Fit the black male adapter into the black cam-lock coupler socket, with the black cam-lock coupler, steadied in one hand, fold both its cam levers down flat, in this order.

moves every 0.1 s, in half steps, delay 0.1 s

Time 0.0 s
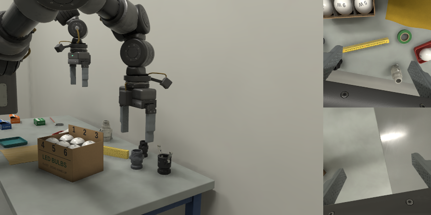C508 R487546432500600500561500421110e455458383 L420521533500600500439500579110e376431575

hold
B500500505
B500500518
R499500503 L498500501 B500500535
B500500550
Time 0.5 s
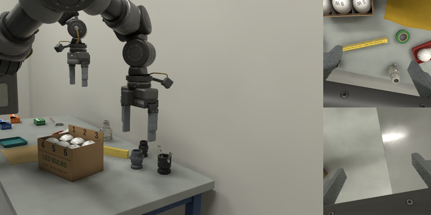C508 R489546436500600500564500423110e457458385 L419521535500600500436500577110e374431576

R500498507 L497500507 B500500561
B500500568
B500500568
B500500565
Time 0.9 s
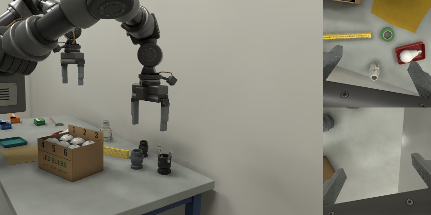C508 R494546466500600500577500436110e472458407 L408521550500600500423500564110e358431581

L499500498 B500500556
B500500542
B500500525
R501500497
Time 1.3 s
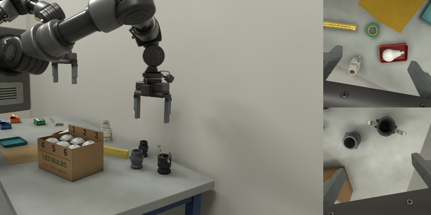C508 R495546489500600500585500448110e483458431 L397521560500600500415500552110e341431583

R500500493 L504498495
hold
hold
hold
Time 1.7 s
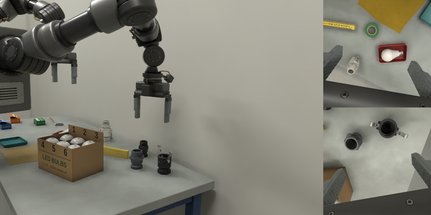C508 R495546489500600500586500448110e484458432 L397521559500600500414500552110e340431583

hold
R494510523500500500460e502482529
R489520545500500500460
R484530575500500500460
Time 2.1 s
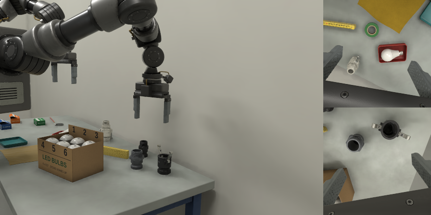C508 R495547492500600500586500448110e484457434 L397521560500600500414500552110e340431583

R479534597500500500460
R474536607500500500474
R474536607
R474540607
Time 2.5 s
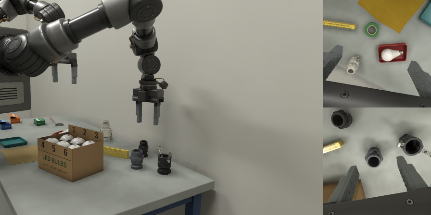C508 R491553508500600499586499448064e487452456 L397521560500600500414500552110e340431582

R475544602
R479548585
R485552565
R491546537
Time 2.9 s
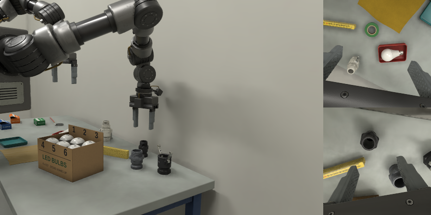C508 R486564530500600499586499448064e487454480 L397521560500600500414500552110e340431582

R496534517
R499518506
hold
hold
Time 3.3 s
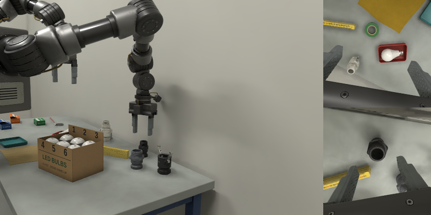C508 R485570534500600500585500448064e487459487 L397521560500600500414500552110e340431583

hold
hold
R503512505
R507526507
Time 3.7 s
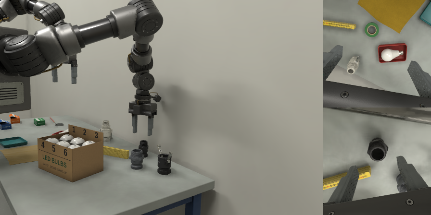C508 R485570534500600500586500448064e487459487 L397521560500600500414500552110e340431583

R504536507
R503538505
R501536502
R500530500
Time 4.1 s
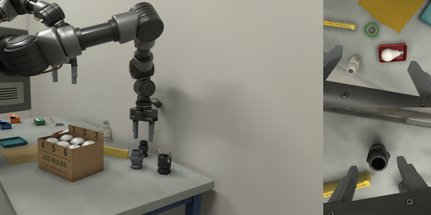C508 R486577535500600499586500448064e488463491 L397521560500600500414500552110e340431583

R500522500
R500516500
hold
hold
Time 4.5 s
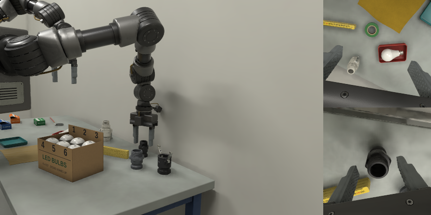C508 R486582535500600500586500448064e489467492 L397521560500600500414500552110e340431583

hold
R498500501500500500460
R498500501500500500460
R500500500500500500460
R500498500500500500460
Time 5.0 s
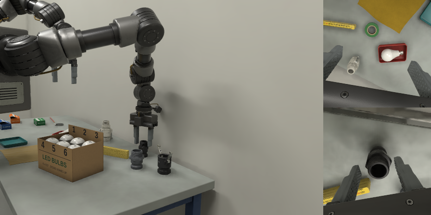C508 R486582536500600500586500448049e489467493 L397521560500600500414500552110e340431583

R500498500500500500465
hold
R499500498
hold
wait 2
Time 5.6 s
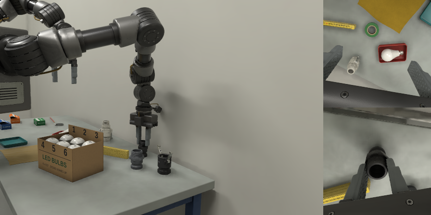C508 R486582535500600500586500448032e489467492 L397521560500600500414500552110e340431583

R502476499500496500500 L518506491497486488500
R502448496500492500500 L539512482491472472500
R506420484500484500500 L559518476484456460500
R511406474500478500500 L572520472476446451500
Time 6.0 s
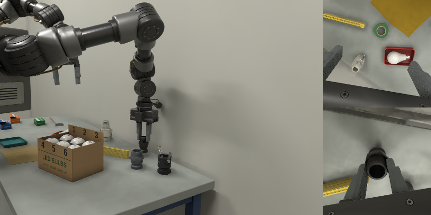C508 R487575535500600500588500452032e488464490 L402523557512599497409512540110e340433586

R521406455500468500500 L581522467467440450500
R529420441498460501500 L580520465461440451500
R534436431498456501500 L580520465456440454500
R538450423497452499500 L579518468450442456492
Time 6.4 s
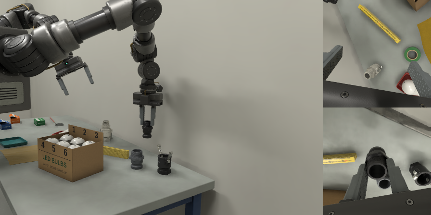C508 R491557525500600500597500474032e486452476 L418527551548587487412547493110e340446597

R539466417499450498500 L576516467445446459500
R541480416499448498500 L575516468442450462484e524606530
R543494415500446500500 L573516469437454465500e524622525
R542506413497446499500 L573516469432456468491e518648524
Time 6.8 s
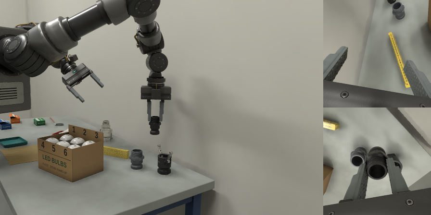C508 R499550508500600500599500510032e485449458 L434531544575564481439555443094e345466605

R536518427497454499500 L570516469428462470500e511672517
R530526440497460499500 L570516472424466471492e507678500
R520526461500472500500 L558514479432472475500e499660491
R511522476500482500500 L547512481442480480500
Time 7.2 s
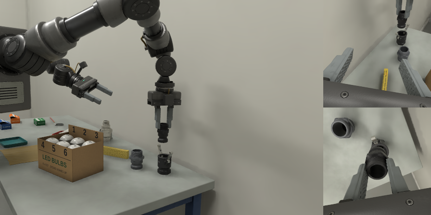C508 R506555494500600500591500541032e485452446 L449534538590536477467525409078e348497607

R504512488499492498500 L535504484457488485500
R501506494499496498500 L524504489469492489500
L512502497484496494500
L502502499493498497500
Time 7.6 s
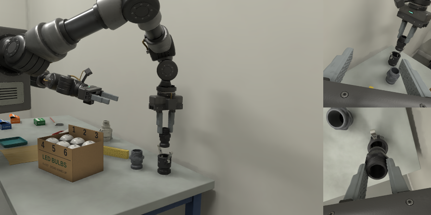C508 R508557492500600500588500547032e486454444 L455536535595522477476501403078e348519603

R498498501
L499500498
hold
hold
R501508502
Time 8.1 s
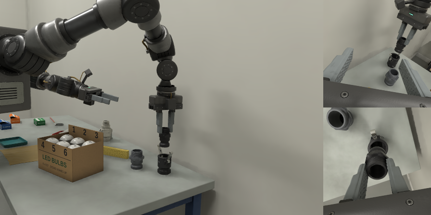C508 R507557492500600500588500547032e486454444 L455536535595521477477500403078e348521603

R503516501
R503526501
R501528502
R500526500
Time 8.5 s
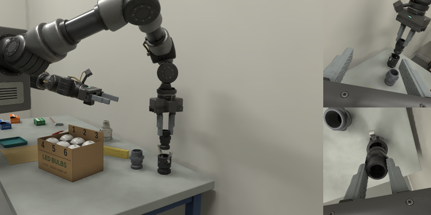C508 R508560492500600500588500547032e487456445 L455536535595521477477500403078e348521603

R499520498
R499516498
R498514501
R500512500
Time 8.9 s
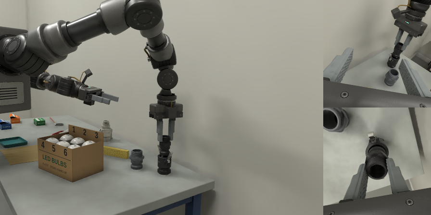C508 R508565492500600500588500547032e488459445 L455536535595521477477500403078e348521603

R500512500
R500518500
R498524501
R500524500
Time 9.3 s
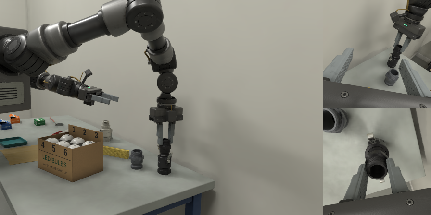C508 R508568492500600500588500547032e489461446 L455536535595521477477500403078e348521603

R500522500
R500518500
R497514499
R498506501
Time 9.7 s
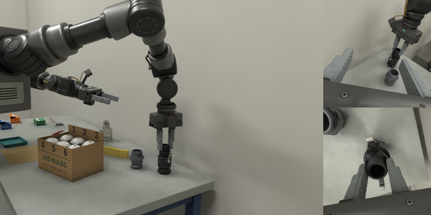C508 R508573492500600500588500547032e490463448 L455536535595521477477500403078e348521603

hold
hold
R500504500501500502534
hold
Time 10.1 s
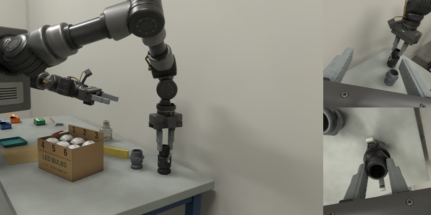C508 R508573492500600499588500547032e490464448 L455536535595521477477500403078e348521603

hold
hold
hold
hold
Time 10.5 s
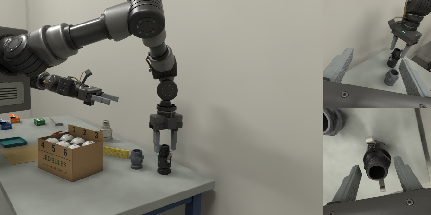C508 R508574492500600500588500547063e490464448 L455536535595521477477500403078e348521603

R497502499
R497522499
R500544500
R503548501
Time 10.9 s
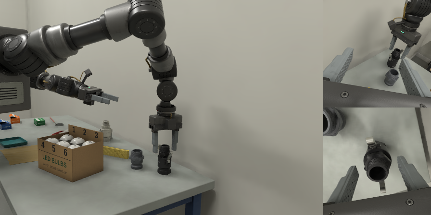C508 R508575492500600500588500547066e491465448 L455536535595521477477500403078e348521603

R502542499500500500460
R498522501502500499460
R497508499499500498460
hold
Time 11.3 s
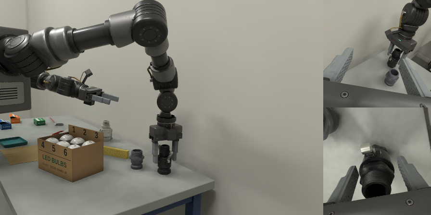C508 R508584492500600500588500547066e493470451 L456536535595521477477500403078e348521603

R500498500500500500460
R500498500500500500490
R500496500500500500490
R498476501500502500490
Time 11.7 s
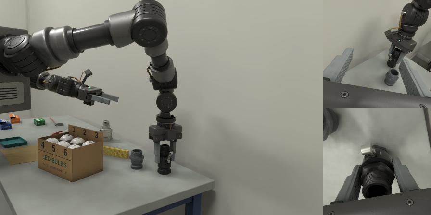C508 R508584492500600500589500547049e493470451 L455536535595521477477500403078e348521603

R497448502500506500500
R494420506500512500500
R489402512500518500500
R479400523500530500500
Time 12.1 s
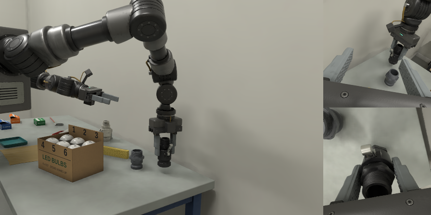C508 R508577492500600500590500544049e491465448 L456536535595521477477500403078e348521603

R468408535500540500500
R454434551498546501500
R445454566498548501500
R438474574500544500500
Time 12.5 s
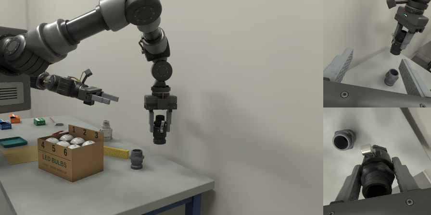C508 R501557499501600500598499518049e487454449 L455536535595521477477500403078e348521603

R432484580501540502500 L503500501
R431492581501532502500 L514500496
R431496581501528502500 L531498489
R435498573500520500500 L545500485
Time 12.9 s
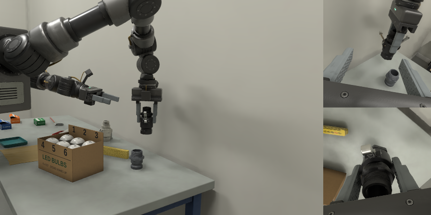C508 R488553515500600499599500489049e485449463 L457536535595521477477500403078e349521602

R446498564503514501500 L551500486
R463498546503510501500 L543500486
R474498529 L531500489
R485498514500502500500 L515500493
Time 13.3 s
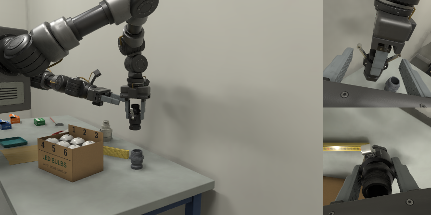C508 R477553528500600500597500477049e483446478 L466536532595521477477500403078e356520596

L504498500
L500498500
R500498500
hold
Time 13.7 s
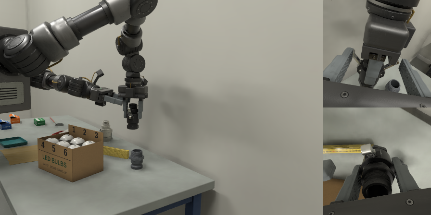C508 R475553530500600500597500477049e482446480 L468536531595521477477500403078e357520594

L509500496
L526500493
L540500491
L544500491
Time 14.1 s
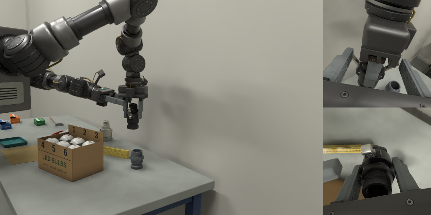C508 R475552530500600500597500477049e482446480 L471536531595521477477500403078e359520593

L535506492500500500503
L518512495
L504520500500500500508
L500522500
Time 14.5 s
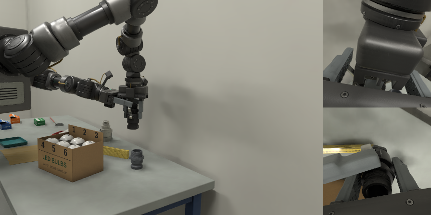C508 R476553530500600500597500477049e482446480 L478537529595521477476500403078e363520588

L497528499500500500511
L499534498
L499540498501500502512
L497552499
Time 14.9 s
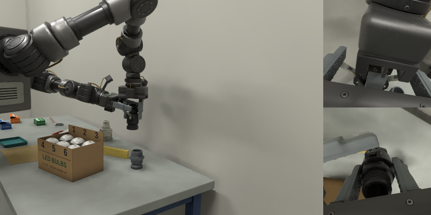C508 R475553530500600499597500477049e482446481 L478542529595520477476500403099e363523586

L497550499
L498548501500500500500
L498540501500500500486
L499532498
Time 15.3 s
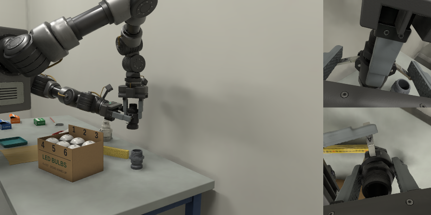C508 R475553530500600500597500477049e482446480 L478552529595521477476500403110e362528584

L499526498501500502466
L497524499
L497518499501500502490
L497514499501500502490
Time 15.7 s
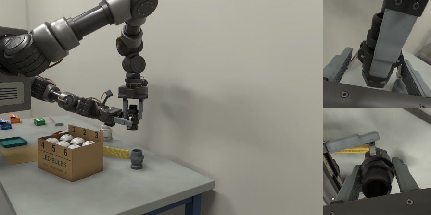C508 R475553530500600499597500477049e482446481 L478556529595520477477500403080e361531583

L497510499501500502490
L497508499499500503490
L496506498499500503490
L496508498501500502490
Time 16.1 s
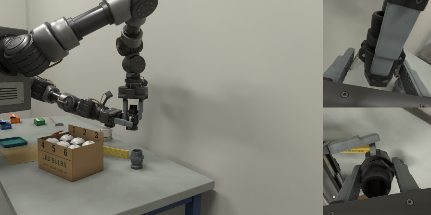C508 R475553530500600499597500477049e482446481 L478557529595520477477500403073e361532582

L497508499501502502490
hold
L497506499502500503490
L497506499502500503490
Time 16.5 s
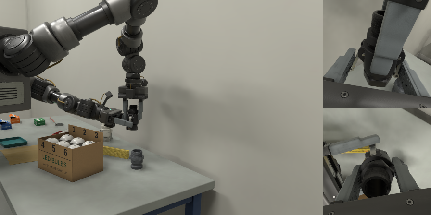C508 R475553530500600500597500476049e482446480 L478557529595520477476499403070e361532583

L497506499501500502490
L497506499501500502490
L497506499501500502490
L498504501501500502519
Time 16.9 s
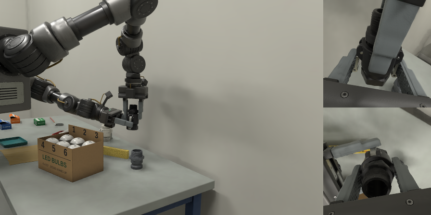C508 R475553530500600500597500477049e482446480 L478557529595520477477499403063e361532582

hold
hold
L497510499
L497516499
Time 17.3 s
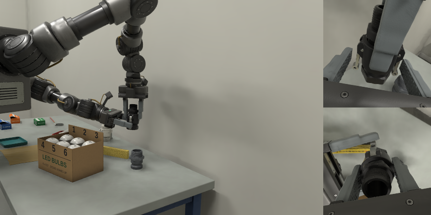C508 R475552530500600500597500477049e482446480 L478558529595521477477500403082e361532582

L500516500
L500510500
hold
hold
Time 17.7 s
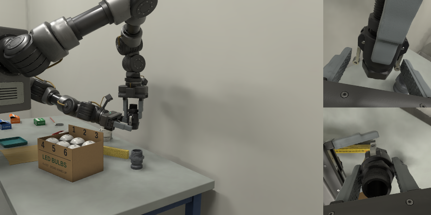C508 R475552530500600500597500477049e482445480 L478561529595521477477500403082e361534581

hold
L500498500500500500460
L500500500500500500460
L500500500500500500460
hold
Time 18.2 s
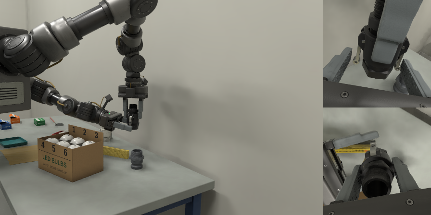C508 R475553530500600500597500477049e482446480 L478561529595521477477500403074e361534581

L498498501500500500490
L499498503500500500490
L499498503500500500490
L499498503500500500490
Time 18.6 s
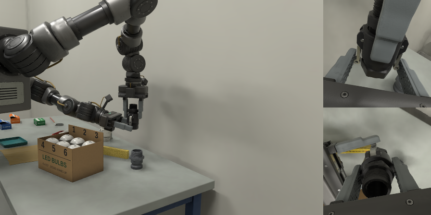C508 R475552530500600500597500476049e482446480 L478561529595521477476500403068e361534581

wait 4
L500498500500500500521
hold
hold
L498500501
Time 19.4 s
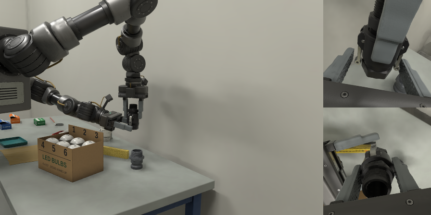C508 R475552530500600500597500477049e482446480 L478561529595521477477500403082e361534581

hold
hold
L483498504
L453494512
